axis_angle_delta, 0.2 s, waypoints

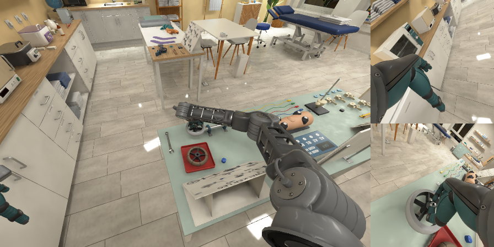R 451 -626 92, 0 0 -100, -38 -93 0, 8, tips 17 31 106, 18 63 107, 6 44 68, -10 41 61. L 600 61 391, 0 0 -100, -100 0 0, 96, tips 15 12 123, 21 -106 124, 4 -106 125, -13 -107 122. Head -60 47. Camera 201 -68 767, 35 -59 -73, -86 -51 0

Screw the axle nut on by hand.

right position: 0.0 -0.2 0.0; rotation: 0.02 -0.01 1.00 28.5; gripper: 0.8; thumb: 0.0 0.0 0.0; index: 0.0 0.0 0.0; middle: 0.0 0.0 0.5; ring: 0.0 -0.1 0.5
left position: 0.0 -0.1 0.0; rotation: -0.01 0.12 0.99 0.1
head: 0.2 0.0
